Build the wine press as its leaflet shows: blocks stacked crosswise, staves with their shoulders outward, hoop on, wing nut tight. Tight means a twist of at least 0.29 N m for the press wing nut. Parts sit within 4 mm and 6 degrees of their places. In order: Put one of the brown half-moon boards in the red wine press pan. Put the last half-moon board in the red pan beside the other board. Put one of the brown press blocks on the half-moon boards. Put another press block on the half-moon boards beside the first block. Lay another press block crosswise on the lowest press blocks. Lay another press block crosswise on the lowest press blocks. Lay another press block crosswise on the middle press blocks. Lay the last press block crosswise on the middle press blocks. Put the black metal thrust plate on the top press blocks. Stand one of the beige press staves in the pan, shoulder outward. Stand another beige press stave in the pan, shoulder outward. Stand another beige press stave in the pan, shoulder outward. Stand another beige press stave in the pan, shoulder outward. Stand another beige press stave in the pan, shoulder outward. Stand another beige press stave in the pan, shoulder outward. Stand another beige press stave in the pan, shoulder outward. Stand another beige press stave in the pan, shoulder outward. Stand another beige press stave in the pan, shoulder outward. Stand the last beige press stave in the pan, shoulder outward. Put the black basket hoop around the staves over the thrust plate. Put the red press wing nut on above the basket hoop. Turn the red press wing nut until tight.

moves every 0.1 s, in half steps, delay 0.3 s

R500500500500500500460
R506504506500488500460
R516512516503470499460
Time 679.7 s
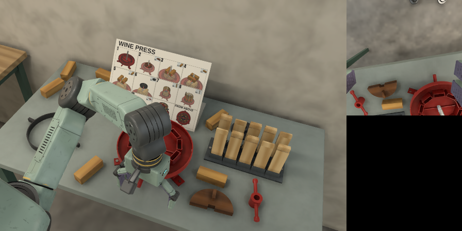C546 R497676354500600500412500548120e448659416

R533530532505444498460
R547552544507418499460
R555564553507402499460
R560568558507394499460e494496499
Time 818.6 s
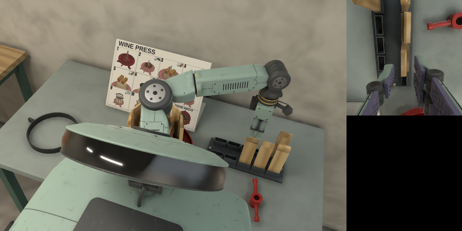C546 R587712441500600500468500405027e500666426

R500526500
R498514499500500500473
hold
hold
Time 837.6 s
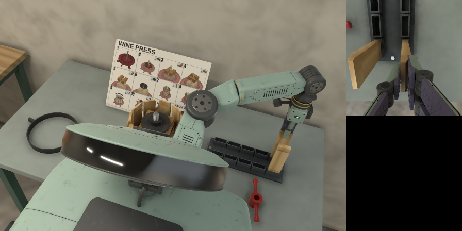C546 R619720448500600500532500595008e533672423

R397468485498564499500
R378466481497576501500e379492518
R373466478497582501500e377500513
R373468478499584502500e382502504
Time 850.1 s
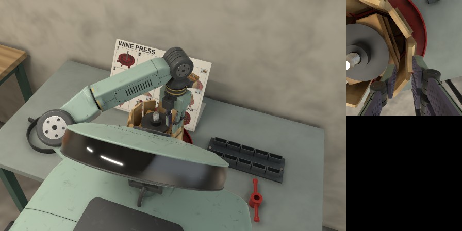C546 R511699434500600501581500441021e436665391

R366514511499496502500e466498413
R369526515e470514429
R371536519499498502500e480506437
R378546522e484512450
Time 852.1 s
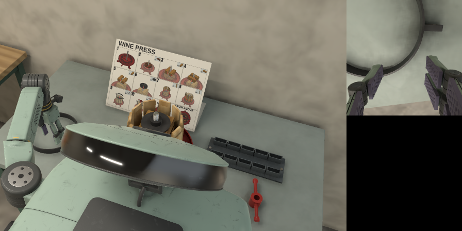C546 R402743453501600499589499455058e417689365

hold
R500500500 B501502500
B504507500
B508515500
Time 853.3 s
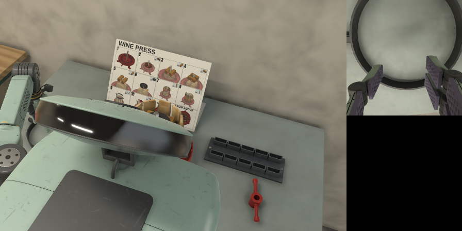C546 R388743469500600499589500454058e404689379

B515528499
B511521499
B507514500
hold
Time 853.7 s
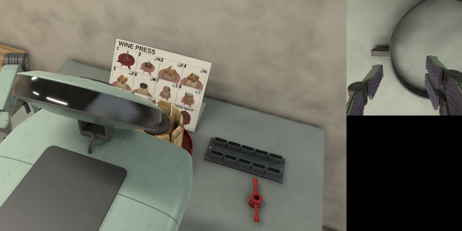C546 R376743482500600499589500454058e392689392

hold
hold
hold
hold
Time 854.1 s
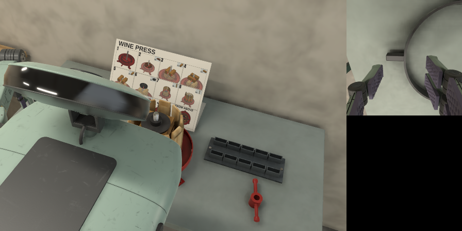C546 R372743486500600499589500454058e387689397

hold
R497502501
R487512507500504500500
R477528513500506500500
R481550510
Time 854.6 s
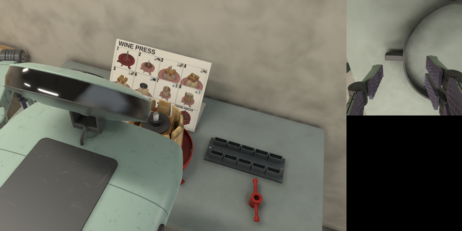C546 R373743485500600499589500454058e388689397

R489568503
R497568501
R500552500
R500534500
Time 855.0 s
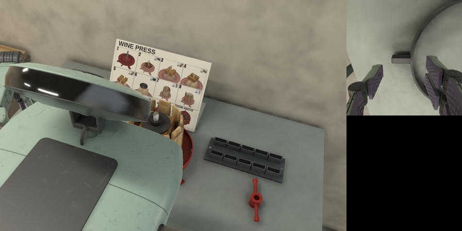C546 R369748487500600499588500452058e388692399

R500520500500500500460
R500508500500500500460
R500502500500500500460
R498500499500500500460
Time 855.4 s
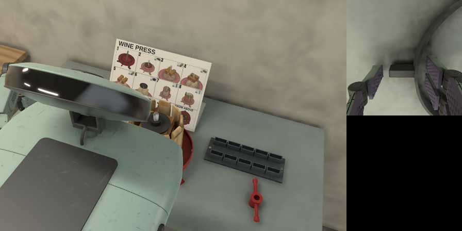C546 R369759487500600499588500452058e387697399

R500500500500500500460
R500500500500500500461
hold
hold
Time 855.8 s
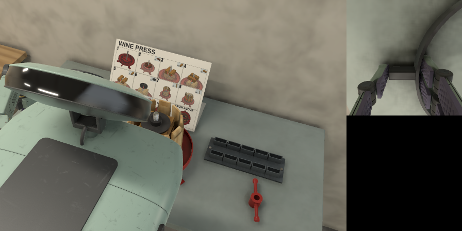C546 R369761487500600499588500452039e387698399

hold
hold
R501494498502500501500
R504478497506500510500
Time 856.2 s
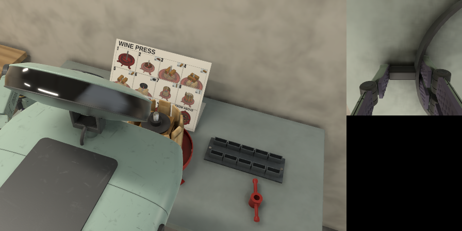C546 R369761487500600499588500452039e387698399

R506458497510500519500
R512434495515502527500
R516418491518502533500
R524406486519502536500
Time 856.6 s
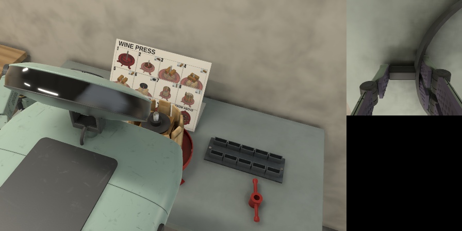C546 R369759487498600500588502452039e387697398

R529408484520500534500
R536412481518500533500
R538412480517500532500e510448460
R533404482513500526500
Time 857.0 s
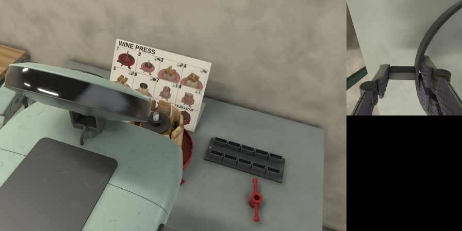C546 R372744485474596514584529454039e386686387

R526402487507502515500
R523418492503508506500e506480485
R527444492500516500500e494514485
R552458485499534497500e492522468
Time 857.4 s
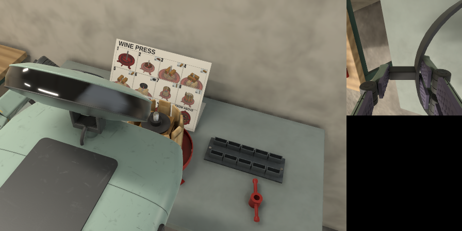C546 R380726482452584526573555459039e388674378

R580456480499554497500e495518451
R599456474499566497500e495524447
R606456473499570497500e486558467
R607458472497570496500e481578489
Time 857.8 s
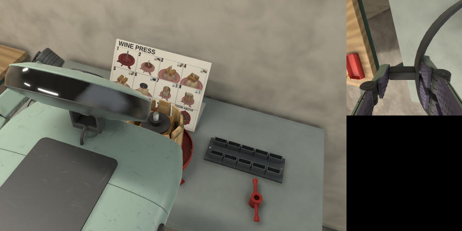C546 R386713479453582534565558451038e388673373

R604460472497570496500
R606460473499572497500
R606458473499570497500
R607458472497572496500
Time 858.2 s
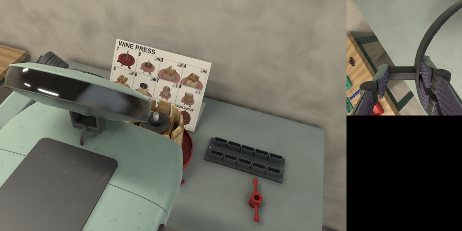C546 R407704474474582552535558426039e386683365

R610456469496574498500
R612456470496574498500
R612456470496572498500
R610458469497572496500
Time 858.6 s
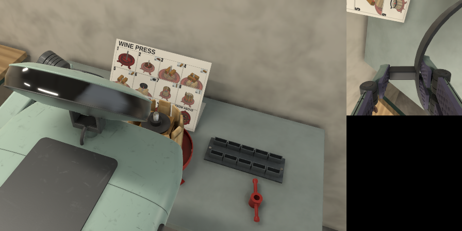C546 R429696468502582557495557418039e385690367

R613456468499572497500
R611456467498572499500
R617454466497574501500
R614456467496572500500e532468609
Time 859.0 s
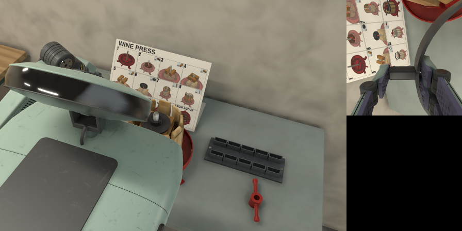C546 R452687462531582548455557431039e384692379

R614456467496570498500e542468612
R612456466498570499500e555464617
R613454464499570502500e567460619
R612454466499570502500e580458617
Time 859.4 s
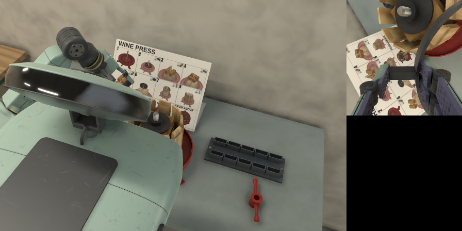C546 R475679456551582527427557462039e388688400

R608458465499566502500e591458609
R589464471500554500500e583466586
R566472479500540500500e568474562
R534482489499522502500e539484533
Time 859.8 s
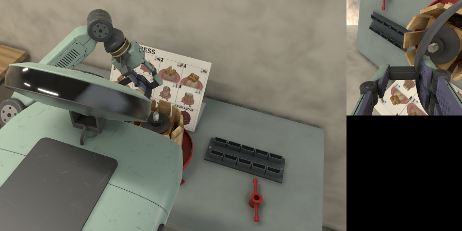C546 R498670449558582499418558501039e401681424

R512492495e515488510
hold
hold
R497498501503500504500
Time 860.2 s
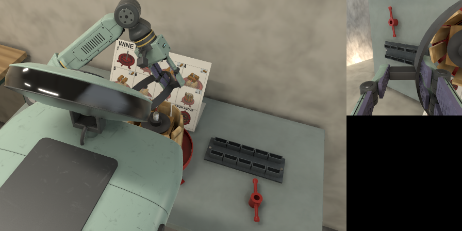C546 R512665444555581481423558526039e415677438

hold
R496502500
R494510499503500504500
R495522497503500506500
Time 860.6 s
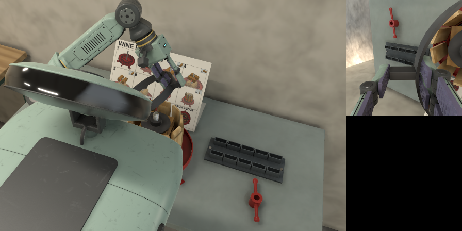C546 R512665444555581481423558526039e415676438

R502536496504500509500
R513550493506500515500
R521560491506500519500e506496506
R529566489509500525500e515476506
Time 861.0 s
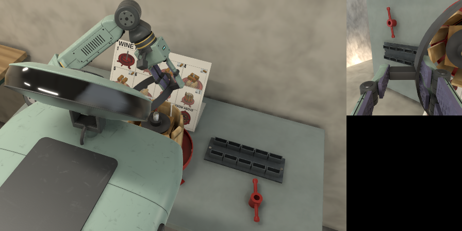C546 R512667444554582481423557527039e414678438

R537570486512500532500e526460510
R540570485514500537500e541444513
R534568487513500539500e550438513
R526562489513500539500e552440513
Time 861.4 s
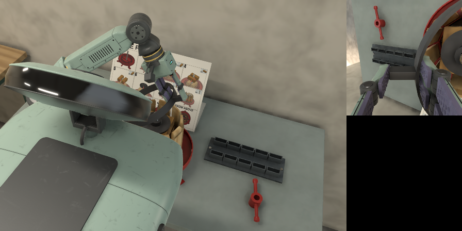C546 R516679442546588484417548528039e415678439

R521558491514500537500e557454520
R517548493512500532500e555478528
R512536495510500524500e546490525
R506522497507500517508
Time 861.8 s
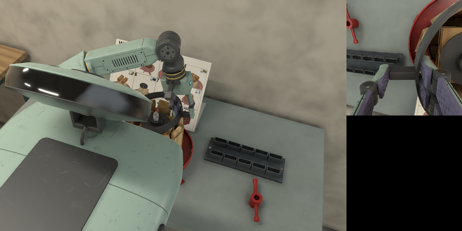C546 R523694440523597492408524531039e425667442

R501508498
R501502498502500508514
R504504497506500515500
R506506497509500525497e556464506
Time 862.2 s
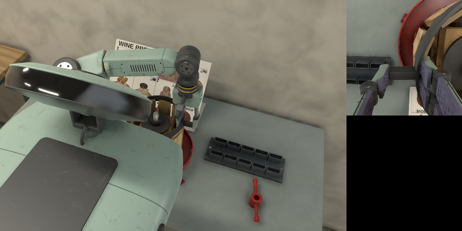C546 R526703439507600498406507532039e434665447

R508508498511500534500e575472516
R507508499513500534489e581476515
R505508498512502536500
R506508497513500534500e576472503
